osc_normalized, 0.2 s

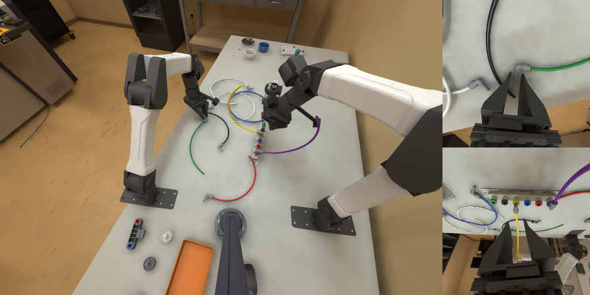R 350 -118 117, 12 44 -89, -99 0 -14, 28. L 453 171 13, -9 -12 -99, -77 64 0, 20. Camera -74 12 599, 53 8 -85, 14 -99 -1

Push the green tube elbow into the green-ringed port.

[0.000, 0.000, 0.000, 0.000, 0.000, 0.000, 0.25, -0.005, 0.003, 0.000, 0.005, 0.002, 0.001, 1.00]
